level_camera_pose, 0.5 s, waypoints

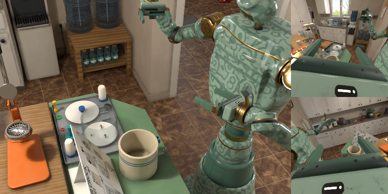R 61 748 1412, 15 7 -99, -99 -5 -16, 110. L 227 772 924, -72 7 69, 68 24 69, 110. Base. Camera 1266, 1 65 76, 100 -2 0
R515687603515507401401495484110 L557693481428507569568524569110 B500500500

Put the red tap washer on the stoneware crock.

B566461635
